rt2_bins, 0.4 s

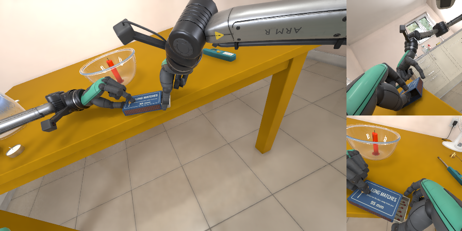R 580 258 770, -17 37 -91, 90 44 1, 47, tips 15 4 124, 15 88 125, 6 43 74, -10 40 64, -22 39 58. L 533 351 776, 34 -72 -61, -28 55 -79, 0, tips 16 -38 123, 17 -55 124, 6 -45 63, -10 -43 56, -22 -42 51. Camera 307 44 993, 60 46 -66, 41 -88 -24

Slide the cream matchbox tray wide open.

0 128 128 128 128 128 128 158 128 132 128 128 123 128 128 128 129 128 128 128 128 128 128 128 128 128 128 128 128 255 128 128 128 128 128 128 128 128 128 128 128 128 128 128 128
